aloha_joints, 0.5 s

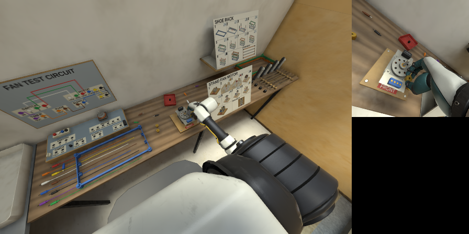R joints -6 30 107 22 -63 14, 420 -368 894, -1 1 -100, 100 -8 -1, 11, tips 14 35 123, 24 61 125, 5 61 124, -10 41 59, -21 41 54. Torso joints 459. Base. Head -29 55. Camera 53 -38 1553, 50 -28 -82, -49 -87 0
[-0.113, 0.515, 1.867, 0.380, -1.095, 0.250, 0.11, 0.014, 0.035, 0.123, 0.024, 0.061, 0.125, 0.005, 0.061, 0.124, -0.010, 0.041, 0.059, -0.021, 0.041, 0.054, 0.459, 0.000, 0.000, 0.000, -0.507, 0.958]

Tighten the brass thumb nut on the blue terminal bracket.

[0.108, 0.127, 1.646, -0.468, -1.519, 1.181, 0.00, 0.016, 0.040, 0.122, 0.023, 0.059, 0.124, 0.006, 0.060, 0.124, -0.011, 0.043, 0.056, -0.021, 0.041, 0.052, 0.459, 0.000, 0.000, -0.001, -0.508, 0.958]
